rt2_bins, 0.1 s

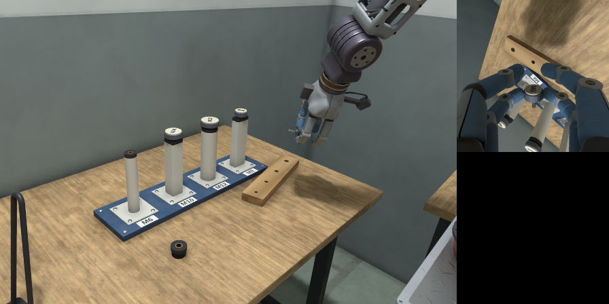R 725 -26 931, 39 -25 -89, -54 72 -44, 20, tips 18 -18 146, 18 18 146, -18 21 148, -18 -19 147. Base. Camera 318 695 1261, 60 -67 -44, -72 -69 6

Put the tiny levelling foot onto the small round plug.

0 137 144 135 107 124 149 215 128 128 128 128 128 128 128 128 128 128 128 128 128 128 128
